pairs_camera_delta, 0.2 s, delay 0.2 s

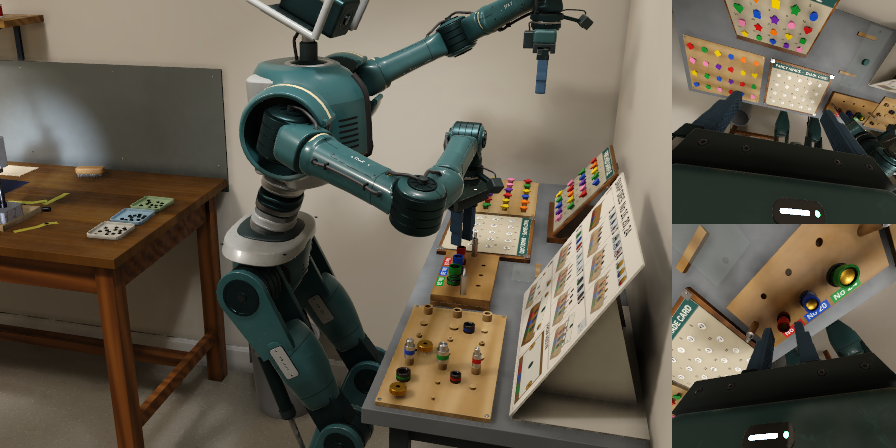R 259 26 1555, 1 94 35, -69 26 -68, 29. L 458 -315 1692, 1 93 36, -26 35 -90, 110. Base. Camera 655, -1 -93 -36

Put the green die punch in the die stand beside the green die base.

R: position x=-11 y=-1 z=-60 rotation rx=+0.0 ry=+0.0 rz=+0.1 | L: position x=+0 y=+0 z=+0 | base forward=+0 left=+0 turn_left=+0.0
